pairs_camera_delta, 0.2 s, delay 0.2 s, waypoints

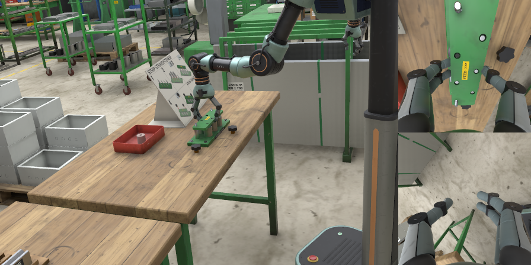R 792 -430 2403, 15 74 66, 54 50 -68, 45, tips 0 -31 145, 12 31 146, -12 30 147. L 34 -61 1917, 14 94 32, 92 0 -39, 54, tips 0 40 145, 12 -31 147, -12 -31 146. Base. Camera 722, -11 -92 -37

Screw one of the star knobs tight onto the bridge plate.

R: position x=+0 y=+0 z=+1 rotation rx=+0.1 ry=+0.0 rz=+0.1 grip=+1 thumb thumb_x=+0 thumb_y=-1 thumb_z=+0 index index_x=+0 index_y=+0 index_z=+0 middle middle_x=+0 middle_y=+0 middle_z=+0 | L: position x=+1 y=+2 z=+1 rotation rx=-0.2 ry=-0.9 rz=-0.4 grip=+16 thumb thumb_x=+0 thumb_y=+9 thumb_z=+0 index index_x=+0 index_y=-13 index_z=+0 middle middle_x=+0 middle_y=-12 middle_z=+0 | base forward=+0 left=+0 turn_left=+0.0
